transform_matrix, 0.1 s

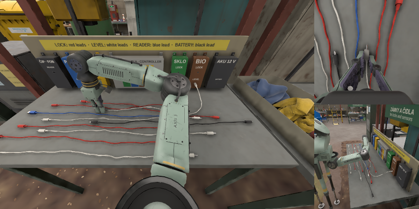R 641 300 19, 1 7 -100, 100 -3 0, 12. Base. Head 0 42. Camera 239 0 407, 74 0 -67, 0 -100 0
matrix: 0.026 1.000 0.006 0.641 0.997 -0.026 0.075 0.300 0.075 0.004 -0.997 0.019; gripper: 0.012
base: 0.000 0.000 0.000
head: 0.001 0.732

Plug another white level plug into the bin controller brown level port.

matrix: 0.026 1.000 0.006 0.641 0.997 -0.026 0.074 0.299 0.074 0.005 -0.997 0.020; gripper: 0.000
